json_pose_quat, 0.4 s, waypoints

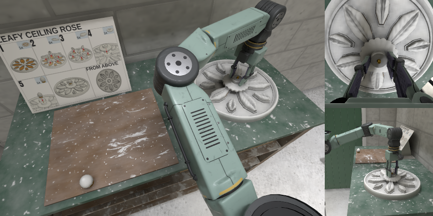R 696 -294 75, 0 0 -100, -93 -37 0, 44. Base. Camera 296 145 553, 57 -15 -80, -29 -96 -2
{"arm": {"position": [0.696, -0.294, 0.075], "rotation": [0.002, -0.826, 0.563, -0.001], "gripper": 0.044}, "base": [0.000, 0.000, 0.000]}

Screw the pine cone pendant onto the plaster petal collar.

{"arm": {"position": [0.697, -0.294, 0.073], "gripper": 0.061}}
